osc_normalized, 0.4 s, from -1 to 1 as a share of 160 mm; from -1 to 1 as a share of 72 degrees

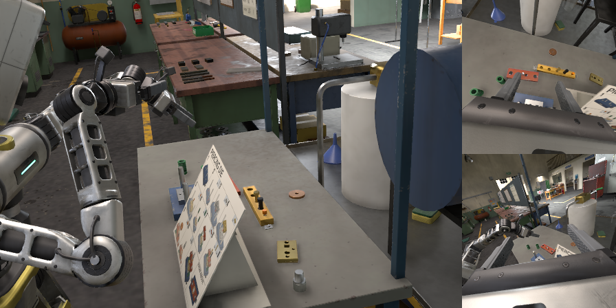R 361 86 476, 38 92 -7, 92 -38 -4, 110. L 420 446 276, 69 15 -70, 21 -98 0, 70. Base. Camera 594 -956 703, -4 93 -37, 100 1 -9

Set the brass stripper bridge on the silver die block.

[0.000, 0.000, 0.000, 0.000, 0.000, 0.000, -1.00, 0.000, 0.000, 0.000, 0.000, 0.000, 0.000, -0.27, 0.042, 0.000, -0.014]
